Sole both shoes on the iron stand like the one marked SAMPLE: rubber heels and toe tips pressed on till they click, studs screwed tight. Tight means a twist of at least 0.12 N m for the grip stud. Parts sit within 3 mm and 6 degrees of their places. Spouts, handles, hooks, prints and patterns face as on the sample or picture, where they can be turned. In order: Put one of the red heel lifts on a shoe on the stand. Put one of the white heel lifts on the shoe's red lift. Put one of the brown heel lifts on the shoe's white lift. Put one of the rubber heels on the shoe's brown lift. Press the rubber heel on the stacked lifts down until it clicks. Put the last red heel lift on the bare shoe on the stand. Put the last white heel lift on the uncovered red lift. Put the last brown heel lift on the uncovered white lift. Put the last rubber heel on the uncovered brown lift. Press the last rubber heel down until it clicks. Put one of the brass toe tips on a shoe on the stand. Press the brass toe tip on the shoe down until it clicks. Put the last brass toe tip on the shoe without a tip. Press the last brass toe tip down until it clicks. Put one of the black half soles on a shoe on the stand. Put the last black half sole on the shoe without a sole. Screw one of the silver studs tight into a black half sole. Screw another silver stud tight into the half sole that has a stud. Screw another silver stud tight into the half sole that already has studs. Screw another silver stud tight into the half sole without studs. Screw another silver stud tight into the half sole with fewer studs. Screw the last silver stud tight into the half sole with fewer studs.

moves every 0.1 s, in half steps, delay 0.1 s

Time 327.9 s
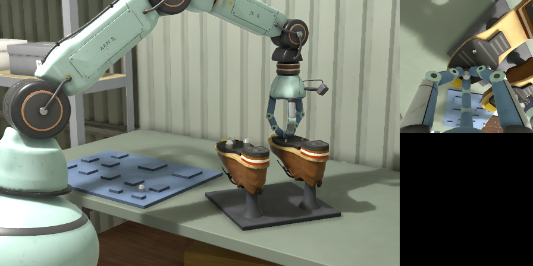C513 R554588620499600500419499442013t500485646i513507646m488507646e480500584

hold
R500498500
R500498500500498500500t500505498i492496496m509495496
R500498500500494500500t500502499i497499499m503498499
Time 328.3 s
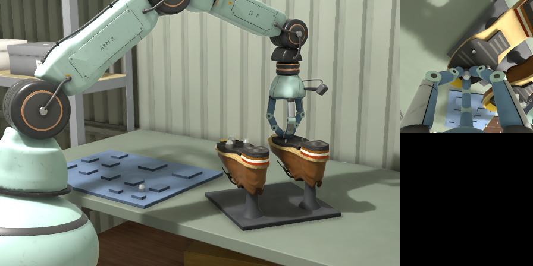C513 R554588620499600500418500443013t500485646i513507646m488507646e480500584

R502498499500488500500t500499500i501501500m499501500
R500496500500472500500t500497500i503502500m497502500
R500498500500450500500t500497500
R500498500500424500500
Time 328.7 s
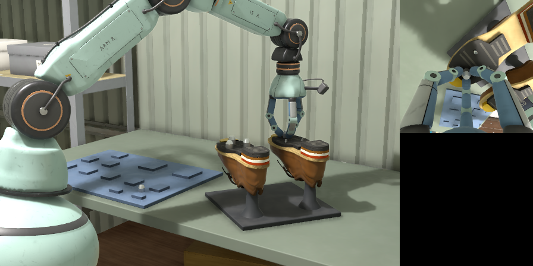C513 R554588620499600500425500434017t500484646i514509647m485508647e480500584

R500500500500404500500i502501500m498501500
R500498500500394500500t500499500
R498498501500390500500
R498498501498390501500
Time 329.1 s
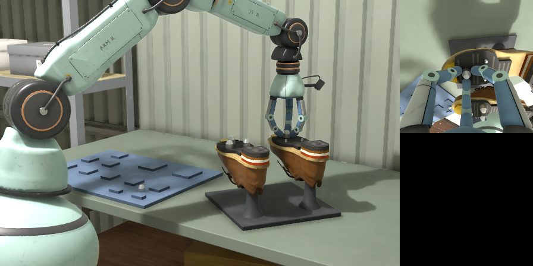C513 R554588620500600500484500401022t500481646i516510646m484510647e480500584

R499500498498390501500
R499500498500390500500
R500500500501392502500t500499501
R500500500500392500500
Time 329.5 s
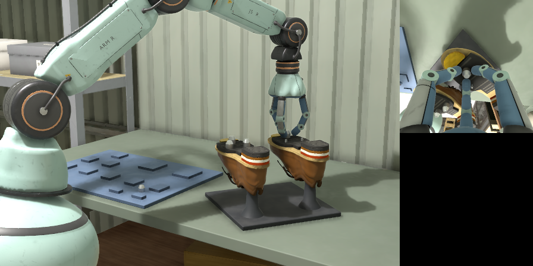C513 R554587620500600500563500422023t500481646i517510646m483510647e480499583

R500500500500390500500
R500500500498390501500
R500500500498392501500
R500500500500390500500
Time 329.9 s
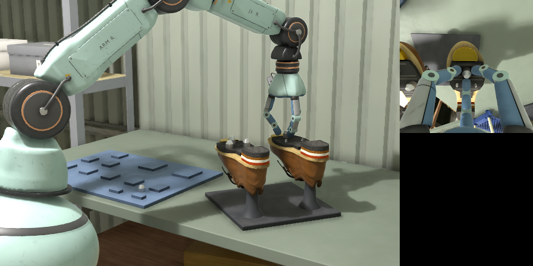C513 R554587620499600500600501493024t500480647i517510646m483510647e480499583

R501500497500390500500
R501500497500390500500
R500500500498390501500
R500500500498390501500
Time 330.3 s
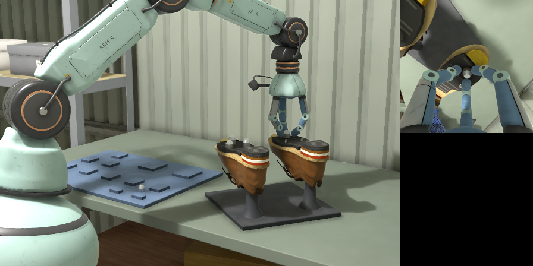C513 R554587619500600500572500569024t500480647i517510646m483510647e480499583

R500500500500390500500
R500500500500392500500
R500500500500392500500
R501502502498392501500
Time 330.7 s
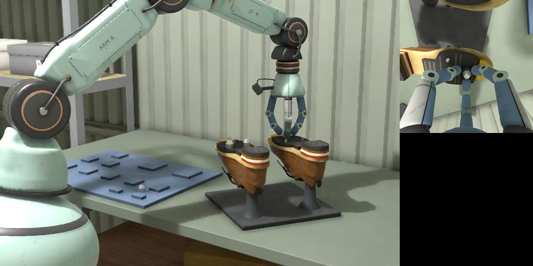C513 R554587619500600500497500600024t500480647i517510646m483510647e480499583

R501502502498392501500
R500502500500390500500
R500500500500390500500
R500500500500392500500
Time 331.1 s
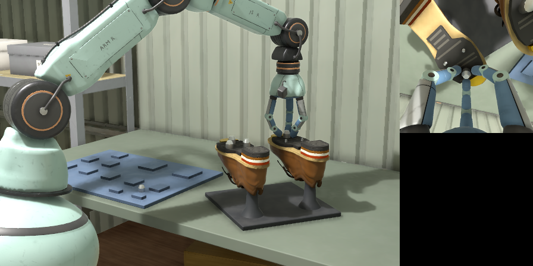C513 R554588620499600500424499565024t500480647i517510646m483510647e480500583

R500502500500394500500
R500502500500408500500
R500502500500426500500
R500500500500458500500
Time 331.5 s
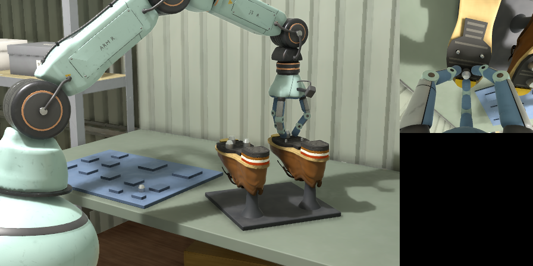C513 R554588620499600500400499493024t500480647i517510646m483510647e480500583

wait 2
R500500500500500500500
hold
Rt500506500i496497500m505497500
R500500500500506500500
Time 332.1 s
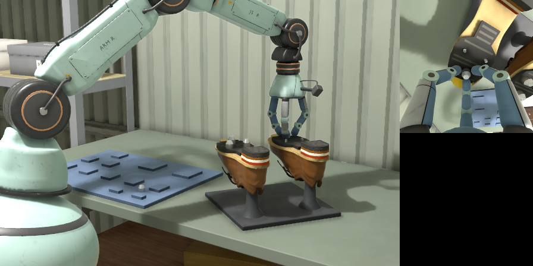C513 R554588620499600500403499474024t500480647i517510646m483510647e480500583

R500500500500510500500t500506499
R500500500500510500500t500501499i496498500m503498499
R500502500500514500500t500503499i497499499m504497498
R500502500500530500500t500508496i491495495m510494494
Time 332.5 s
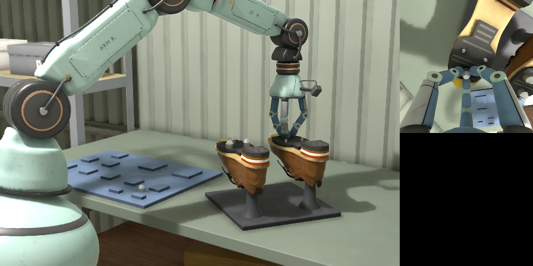C513 R554588620499600500402499480016t500484647i514508647m486508647e480500583

R500500500500548500500t500513494i486492491m516491491
R500500500500576500500t500514493i484491490m517490489
R500500500500596500500
R500500500500606500500i485492491m516489490
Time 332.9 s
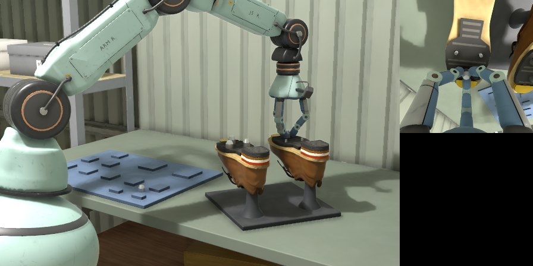C513 R554588620499600500402499518012t500486646i513507646m488508647e480500584

R500498500500608500500
R500498500500608500500
R499498498500608500500
R499500498500610500500
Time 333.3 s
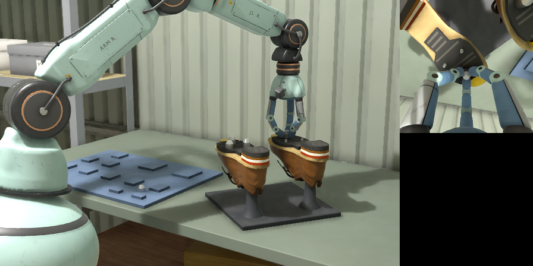C513 R554588620499600500445499583012t500486646i513506646m488508646e480500584

R500500500500610500500
R500498500500608500500
R499498498502606499500
R499500498501608497500
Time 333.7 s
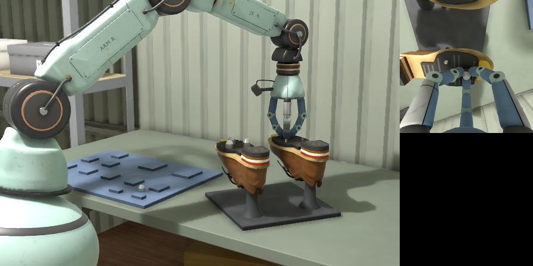C513 R554588620499600500524500597012t500486646i512507646m488508647e480500584

R499500498500610500500
R500498500500608500500
R500498500500608500500
R500500500500608500500i484493491m516488490
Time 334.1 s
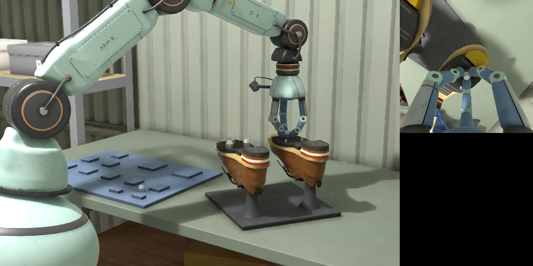C513 R554588620499600500588500548012t500486646i513507646m488508647e480500584

R500500500500610500500
R499498498500608500500
R499498498502606499500
R500500500502608499500
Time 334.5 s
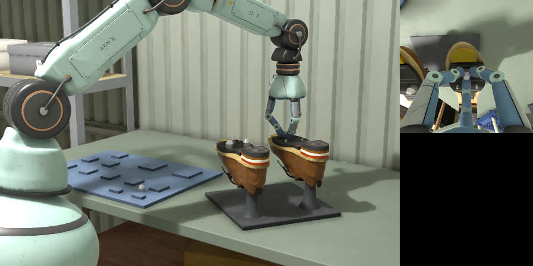C513 R554588620499600500595501468012t500486646i512507646m488508647e480500584

R500500500500608500500
R500498500500608500500
R499498498500608500500
R499500498500608500500
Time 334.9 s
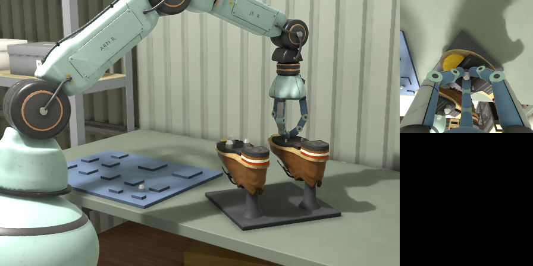C513 R554588620499600500541501409012t500486646i512507646m487507647e480500584

R500500500500608500500
R500498500500608500500
R500500500500608500500
R498500501500592500500
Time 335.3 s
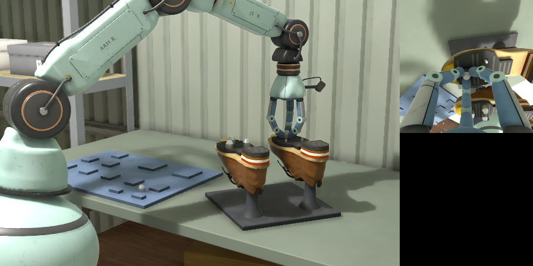C513 R554588620499600500461500408012t500486646i512507646m487507647e480500584

R498498501500572500500
R500500500500542500500
R500500500500514500500
hold
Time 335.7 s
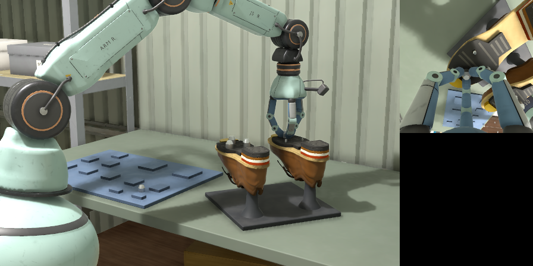C513 R555589620499600501419500441012t500486646i512507646m487507647e480500583

hold
R498498501500494500500t500506497i492496496m509494495
R498498501500488500500t500499500i499500500m501500500
R498498501500472500500t500498500i502501500m498501500
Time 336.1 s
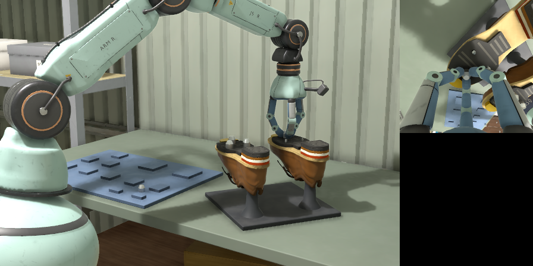C513 R554588620499600501419500441012t500486646i512507646m487507647e480500584

R498498501500450500500t500496500i503502500m496502500
R500498500500424500500i503502499
R500498500500402500500
R500498500500392500500t500499500i501500500m498501500
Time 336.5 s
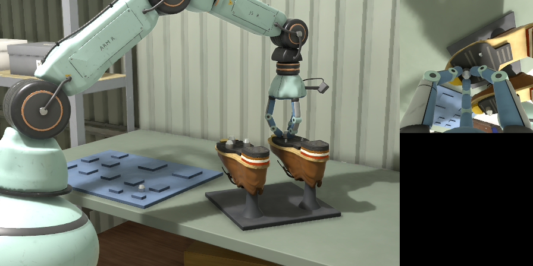C513 R554588620499600501446500416020t500482646i515509646m484509647e480500584

R500498500500392500500t500499500i501500501
R500498500500392500500t500499500
R500498500500392500500t500499500i501500501
R500500500500392500500
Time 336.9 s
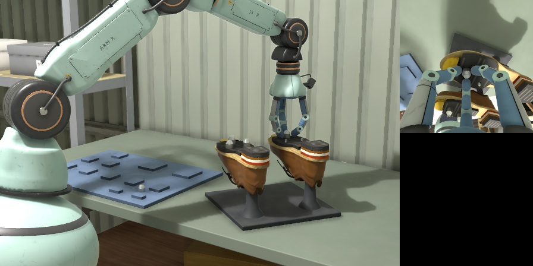C513 R554588620499600500526501403023t500481646i517510646m483510647e480500583

R500500500500390500500
R499500498500390500500
R499500498500392500500
R500500500500390500500
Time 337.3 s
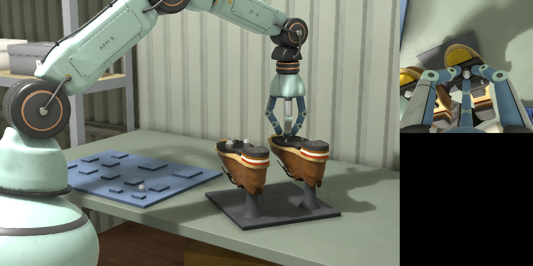C513 R554588620499600500589501454024t500480646i517510647m482510647e480499583

R500500500500392500500
R500500500498392501500
R500500500498392501500
R500500500500392500500
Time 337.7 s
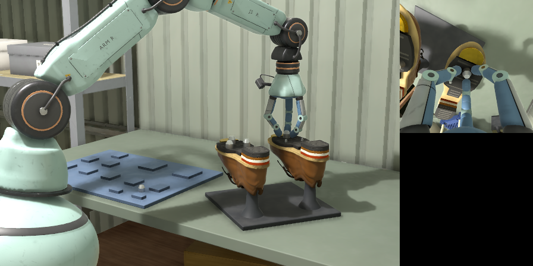C513 R554588620499600500594501535024t500480646i517510647m482510647e480499583

R502500499500390500500
R502500499500392500500
R500500500500390500500
R500500500500392500500
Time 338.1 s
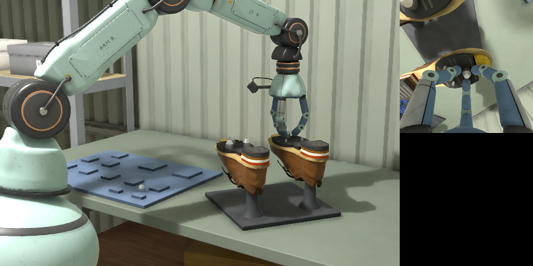C513 R554588620499600500537500593024t500480646i517510647m482510647e480500583

R500500500500392500500
R500502500500392500500
R500502500500392500500
R500502500500390500500
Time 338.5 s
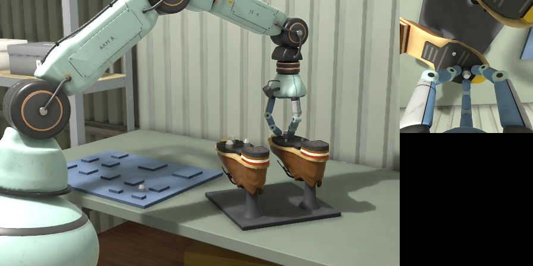C513 R554588620499600501457499590024t500480646i517510647m482510647e480499583

R500502500499390498500
R500502500499392498500
R500500500498394501500
R501500502498406501500
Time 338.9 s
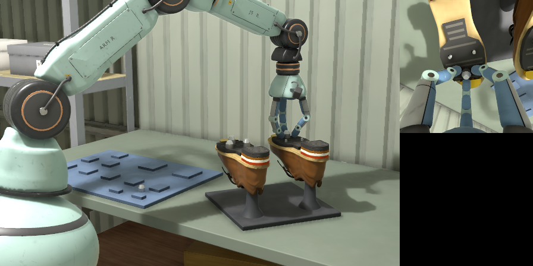C513 R554588620500600500404500529024t500480646i517510647m482510647e480499583

R501502502500426500500
R500500500500460500500
R499500498500486500500
R500500500
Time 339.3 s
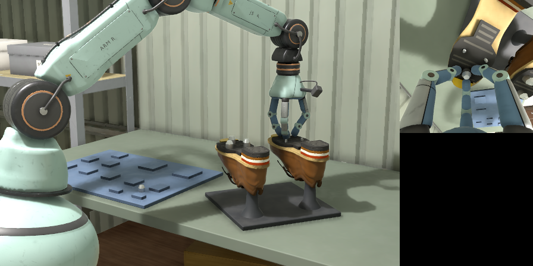C513 R554588620499600500403499475024t500480646i517510647m482510647e480500584

hold
R500500500500502500500t500505500i495497500m505497500
R500500500500506500500
R500500500500510500500i495497499m505497499
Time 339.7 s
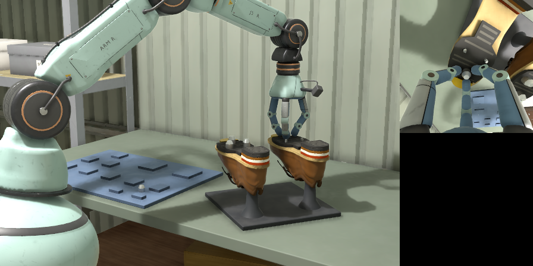C513 R554588620499600500403499474022t500481646i517509647m483510647e480500584

R500500500500510500500t500505500i495497499m506497499
R500500500500514500500t500503498i495497497m505497497
R500500500500530500500t500508496i489494494m511494494
R500500500500550500500t500512493i483491490m516490490
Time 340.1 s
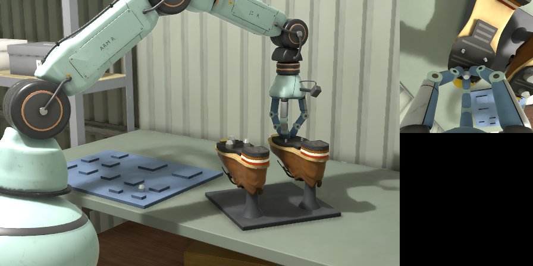C513 R554588620499600500402499483015t500485647i514507647m487508647e480500584

R500500500500574500500i483491490
R499500498500596500500
R499498498500606500500
R499498498500610500500
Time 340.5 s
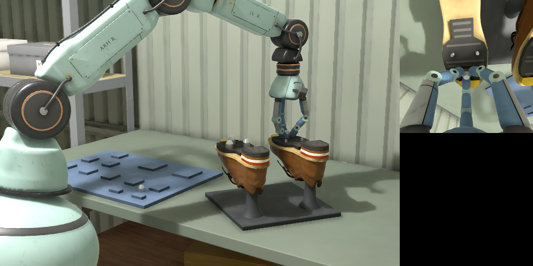C513 R554589620499600500407499536012t500486646i513506646m487507646e480500584

R499500498500610500500i484492490
R499500498500610500500
R499498498500608500500
R499498498500608500500
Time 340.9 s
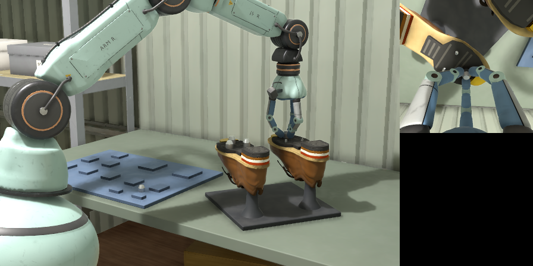C513 R554589620499600500463499593012t500486646i512507646m487507646e480500584

R499500498500606500500
R499498498500608500500
R500498500500608500500
R498498501500608500500
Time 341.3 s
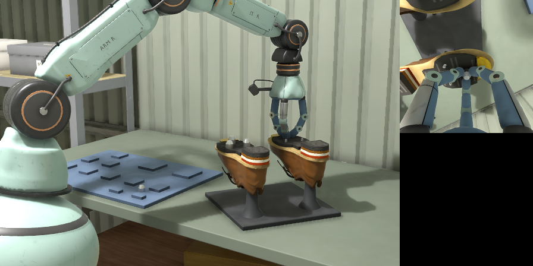C513 R554589620499600500544500590012t500486646i513507646m487507646e480500583

R497498499500608500500
R500500500500608500500
R500500500500608500500
R498498501502608499500
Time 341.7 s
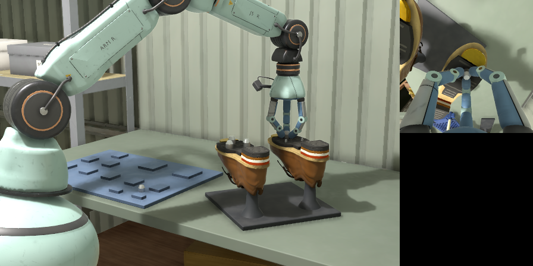C513 R554589620499600500596501529012t500486646i513507646m488507646e480500584

R498498501502608499500
R500498500500610500500
R500500500500608500500
R500500500500608500500
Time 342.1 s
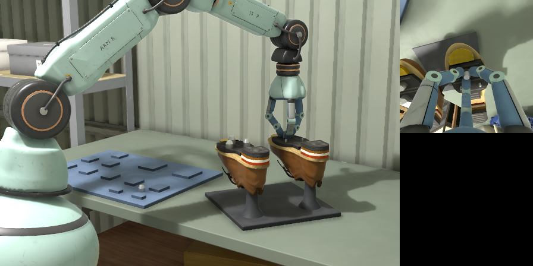C513 R554589620499600500586501450012t500486646i513507646m488507646e480500584

R500498500500608500500m516492491
R500498500500610500500
R500500500499608498500
R500500500499608498500
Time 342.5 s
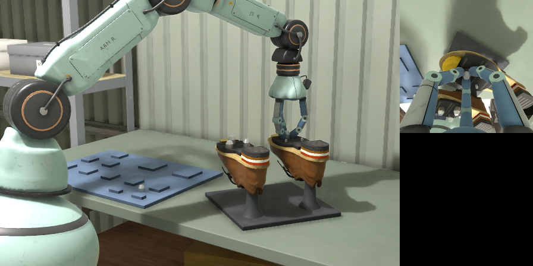C513 R554589620499600500522501402012t500486646i513507646m488507646e480500584

R500498500500608500500
R500498500502606499500
R500500500500594500500
R500500500500574500500
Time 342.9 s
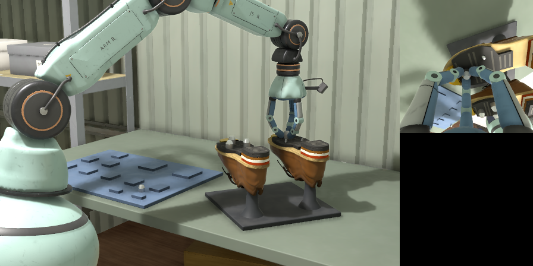C513 R554589620499600500444500417012t500486646i513507646m488507646e480500584

R500500500500542500500
hold
hold
hold
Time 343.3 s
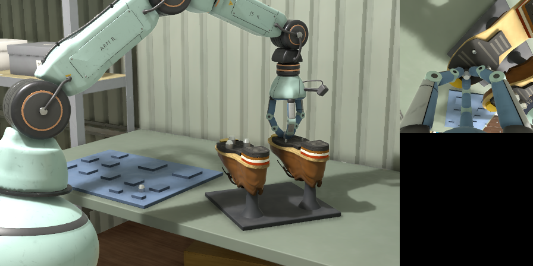C513 R554589620499600500418500442012t500486646i513507646m488507646e480500584

R500498500500496500500t500506498i491495496m508496496
R500498500500488500500t500499500i499500500m501500500
R500498500500472500500t500498500i502501500m498501500
R500498500500452500500t500496500i503502500m497502500
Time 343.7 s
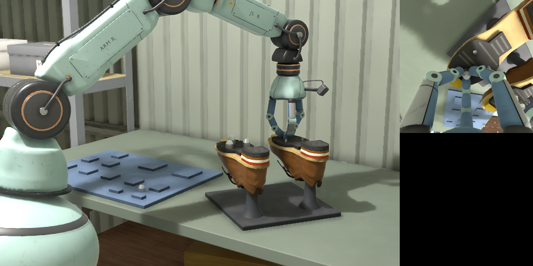C513 R554589620499600500421500439014t500485646i513507647m487507647e480500584

R500498500500428500500
R500498500500408500500t500499500
R500498500500398500500t500499500i502501500m498501500
R500498500500396500500
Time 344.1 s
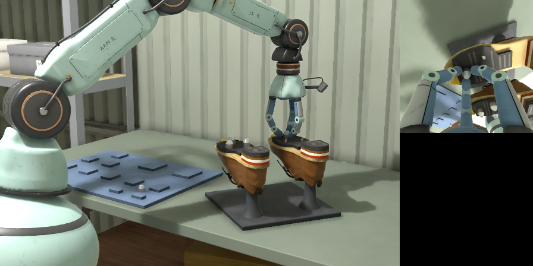C513 R554588620499600500462500408020t500482646i516509647m484509647e480500584

R500498500500396500500t500499500
R499500498500396500500m499501500
R499502498500398500500t500499501
R500502500500396500500
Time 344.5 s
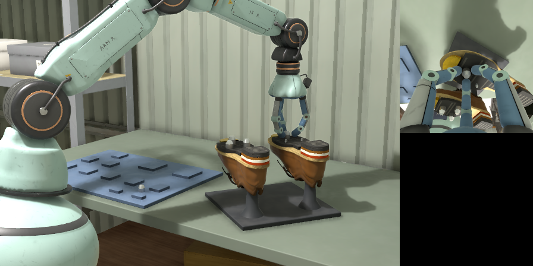C513 R554588620499600500539500408023t500481646i517510647m483510647e480500584

R500500500500396500500
R500500500500396500500
R500500500500398500500
R500502500498398501500
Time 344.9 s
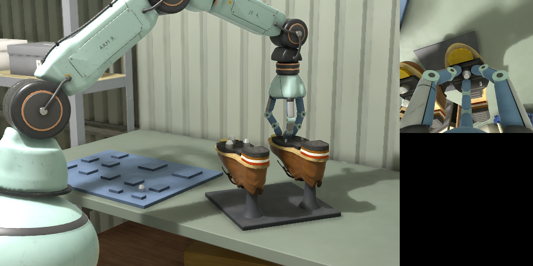C513 R554588620500600500593501463024t500480647i517510647m483510647e480499583

R499502498498410501500
R500502500500430500500
R500500500500460500500
R500500500500486500500
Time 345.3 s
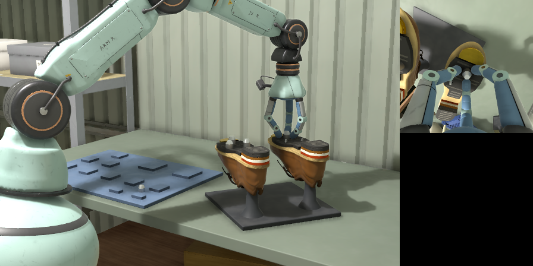C513 R554589620499600500596500528024t500480647i517510647m483510647e480500584

hold
hold
R500500500500506500500t500506500i495498500m504497500
R500500500500510500500
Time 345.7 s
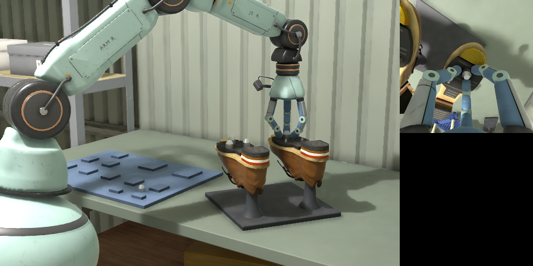C513 R554589620499600500594500534024t500480647i517510647m483510647e480500584

R500500500500510500500t500506500i495497500m505497500
R500500500500512500500t500506500i497498500m505497500
R500500500500528500500t500503498i496498498m503498498
R500500500500546500500t500508495i490494494m509495494
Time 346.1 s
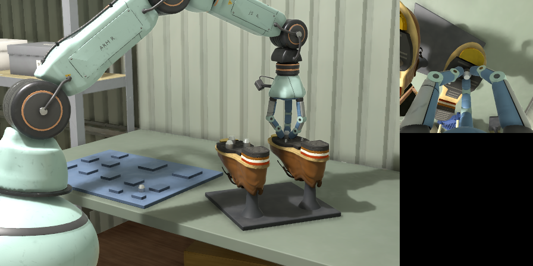C513 R554588620499600500596500527015t500486648i514508648m486508647e480500584

R500502500500572500500t500510494i486493492m512493492
R500500500500592500500
R500500500500600500500t500510495
R500500500500600500500t500509496m510492495
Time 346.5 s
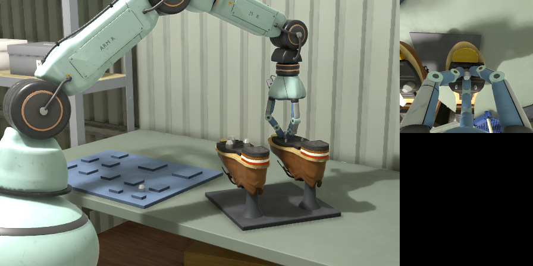C513 R554589620499600500597501475013t500487646i514507647m488508646e480500584

R500498500500602500500t500510495i486494493m510492494
R500500500502602499500t500509496i487495494m509491495
R501500502502602499500i486497493
R503500501500604500500t500510495i484498493m508489494
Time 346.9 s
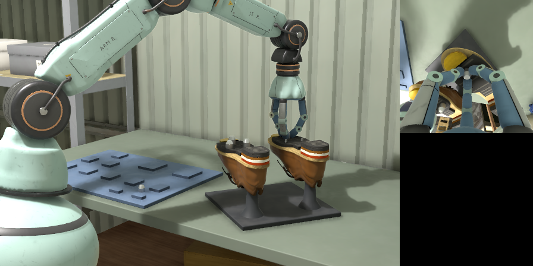C513 R554589620499600500553501415013t500487646i515505647m489509646e480500584

R503500501500602500500t500511494i481498491m508488493
R502500499500600500500t500513494i480499491m509485492
R501498497500592500500t500513494i480501491m509482491
R499498498499582498500i480502491m509481491
